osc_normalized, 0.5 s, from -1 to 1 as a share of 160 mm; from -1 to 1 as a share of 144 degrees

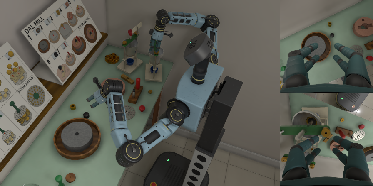R 425 -277 288, 13 8 -99, -46 89 2, 34, tips 19 -25 131, 19 26 131, -19 25 131, -19 -25 131. L 466 282 300, 55 -7 -83, -27 -96 -10, 39, tips 18 27 131, 19 -28 131, -19 -27 131, -19 27 131. Base. Camera -149 1011 1386, 31 -61 -73, -87 -49 4

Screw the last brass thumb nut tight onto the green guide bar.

[-0.080, 0.422, -0.130, -0.007, 0.008, -0.046, 0.28, 0.000, -0.010, 0.000, 0.000, 0.011, 0.000, 0.000, 0.012, 0.000, 0.000, -0.012, 0.000, 0.000, 0.000, 0.000, 0.000, 0.000, 0.000, 0.30, 0.000, 0.000, 0.000, 0.000, 0.000, 0.000, 0.000, 0.000, 0.000, 0.000, 0.000, 0.000, 0.000, 0.000, 0.000]
